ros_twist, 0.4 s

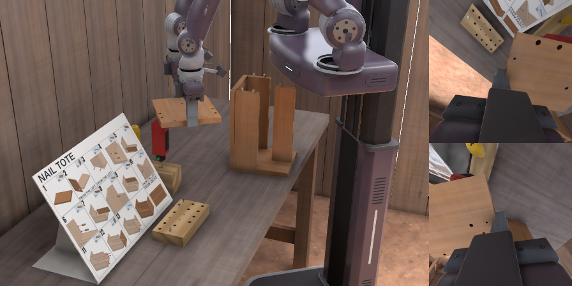R 434 -119 1027, 1 -2 -100, -1 -100 2, 0. L 437 93 1031, -1 3 -100, 0 -100 -3, 0. Base. Camera 737 1562 1663, -22 -88 -42, -97 24 0

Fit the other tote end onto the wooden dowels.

right_twist: {linear: {x: -0.030, y: 0.060, z: 0.004}, angular: {x: 0.01, y: 0.01, z: -0.26}}
right_gripper: {position: 0.000}
left_twist: {linear: {x: 0.023, y: 0.059, z: -0.004}, angular: {x: 0.00, y: 0.01, z: -0.26}}
left_gripper: {position: 0.000}
cmd_vel: {linear: {x: 0.000, y: 0.000}, angular: {z: 0.000}}
